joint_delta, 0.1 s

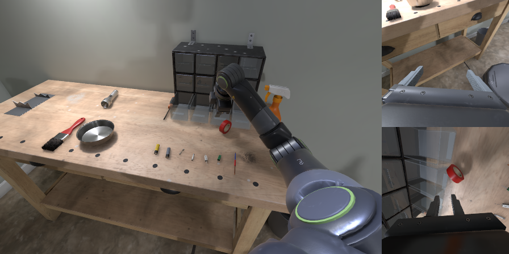R joints 35 49 97 -143 105 -53, 594 -472 1002, 42 -19 -89, -77 44 -46, 28. L joints 28 37 62 88 -84 89, 607 329 842, 28 -77 -57, -96 -23 -16, 110. Torso joints 686. Camera 129 -47 1409, 66 -42 -62, -54 -84 0

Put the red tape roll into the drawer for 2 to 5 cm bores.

R486510509518507417506
